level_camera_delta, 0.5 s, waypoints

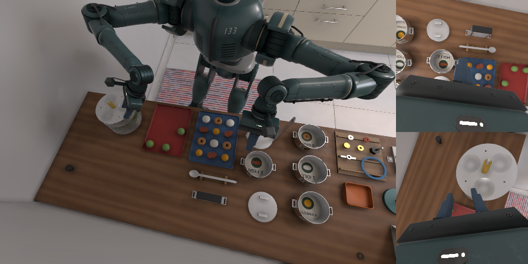R -335 633 357, -58 79 -19, -29 1 96, 42. L 140 591 181, -15 87 -48, -95 0 31, 0. Base. Camera 833, -5 93 37, 100 6 0

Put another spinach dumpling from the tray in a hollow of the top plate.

R549637419505500484500 L500500500500500500501 B500500500
